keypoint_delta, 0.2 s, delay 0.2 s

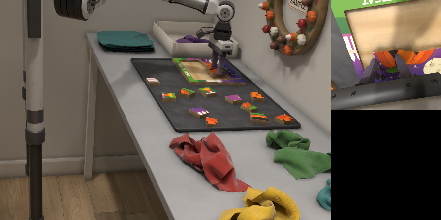R 263 623 1834, 0 100 0, -35 0 94, 43. Base. Camera 663, 4 41 91, 99 -11 0

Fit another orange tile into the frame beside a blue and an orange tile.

R500501501506500486495499514
